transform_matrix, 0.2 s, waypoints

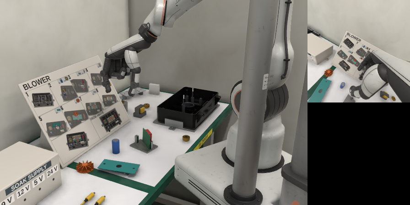R 488 198 225, -12 17 -98, 84 55 -1, 44, tips 22 20 177, 22 108 178, 9 62 106, -14 57 94, -30 55 85. Camera -547 704 632, 79 -49 -37, -53 -85 0
matrix: -0.535 0.836 -0.120 0.488 0.819 0.548 0.171 0.198 0.209 -0.006 -0.978 0.225; gripper: 0.044; thumb: 0.022 0.020 0.177; index: 0.022 0.108 0.178; middle: 0.009 0.062 0.106; ring: -0.014 0.057 0.094; little: -0.030 0.055 0.085

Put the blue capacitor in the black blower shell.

matrix: -0.626 0.758 -0.182 0.477 0.729 0.652 0.209 0.217 0.277 -0.002 -0.961 0.170; gripper: 0.031; thumb: 0.022 0.030 0.177; index: 0.022 0.100 0.178; ring: -0.014 0.057 0.095
